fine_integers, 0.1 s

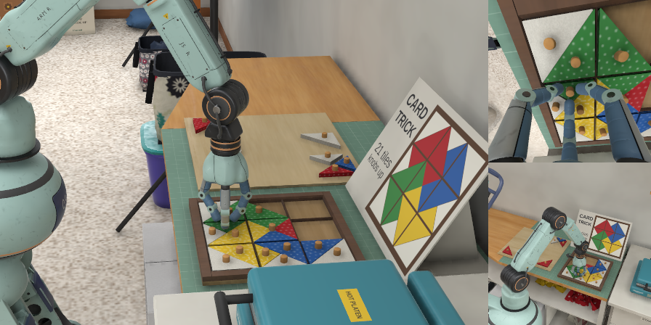R 432 -208 40, 0 0 -100, 79 -61 0, 23, tips 0 -19 146, 17 10 146, -17 10 146. Base. Camera 249 -1655 842, 14 90 -42, 99 -14 2
43161,-20802,4044,28117,13907,15,2326,0,-1940,14627,1684,985,14620,-1745,974,14624,0,0,0

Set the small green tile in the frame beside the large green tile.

43097,-20590,5619,28116,13904,15,2318,0,-1929,14625,1717,997,14596,-1741,959,14615,-1,0,0
